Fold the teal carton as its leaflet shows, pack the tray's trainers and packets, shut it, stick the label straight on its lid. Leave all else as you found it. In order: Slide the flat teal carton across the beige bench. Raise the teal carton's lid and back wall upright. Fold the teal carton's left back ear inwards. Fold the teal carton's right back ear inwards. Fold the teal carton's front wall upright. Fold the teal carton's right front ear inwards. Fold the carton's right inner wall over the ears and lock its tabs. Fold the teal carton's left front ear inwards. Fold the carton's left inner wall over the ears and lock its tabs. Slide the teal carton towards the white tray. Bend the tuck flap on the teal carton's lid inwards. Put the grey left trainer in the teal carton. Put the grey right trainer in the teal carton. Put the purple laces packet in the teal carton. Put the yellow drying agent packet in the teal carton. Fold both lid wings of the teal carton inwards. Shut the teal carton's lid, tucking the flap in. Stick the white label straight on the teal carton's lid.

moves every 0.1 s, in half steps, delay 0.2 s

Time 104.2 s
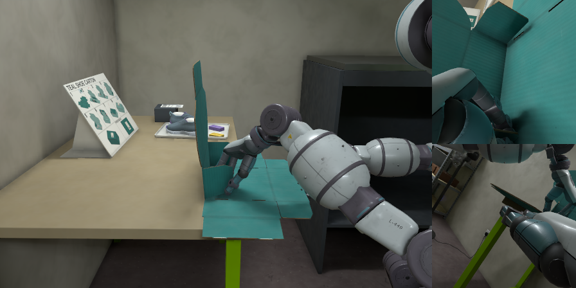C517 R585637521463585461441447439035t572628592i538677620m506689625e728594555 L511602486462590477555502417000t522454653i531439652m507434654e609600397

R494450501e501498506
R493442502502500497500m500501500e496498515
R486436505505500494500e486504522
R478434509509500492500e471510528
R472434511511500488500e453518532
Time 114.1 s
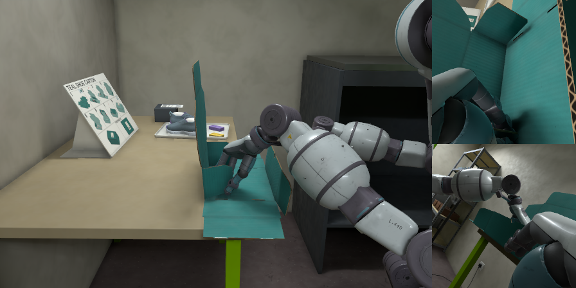C517 R583611557463574444459433439119t524488653i530627654m506631654e709603558 L511602486462590477555502417000t522454653i531438653m507434654e609600397

R445502506501510498500i500496500m500494500e487494540
R444504508501510498500i500497500m500494500e482498531
R443504512500508500500t500505501i500496501m500498501
R440502517500506500500t501500500i500499500m500498500
R436502525500504500500t500499500
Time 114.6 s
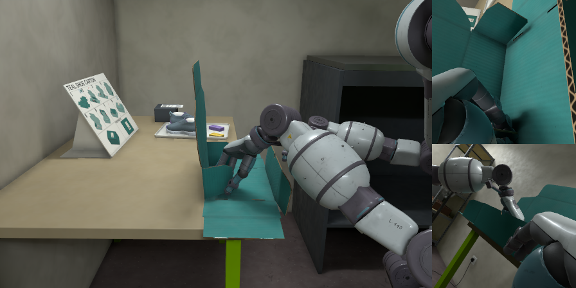C517 R572612558459574447454433442105t521496654i530620655m506621654e703604564 L511602486462590477555502417000t522454653i531438653m507434654e609600397

R434502525
R429498514501504498500
R429494501506506495500
R432488491512508491500
R438480486516510485500e455500523
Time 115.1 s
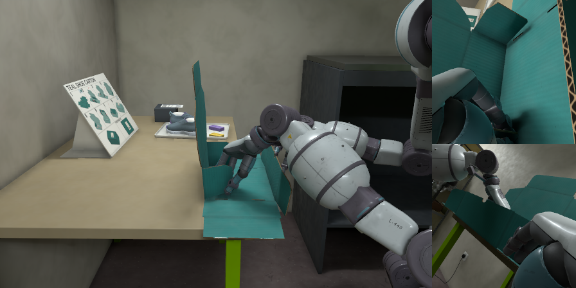C517 R556611562458575448452434443104t521496654i530620655m506620654e688606570 L511602486462590477555502417000t522454653i531438653m507434654e609600397

R444476481523510480500e454496531
R448472476525512476500
R458474466526514475500
R470476457525514474500
R477478450524514475500
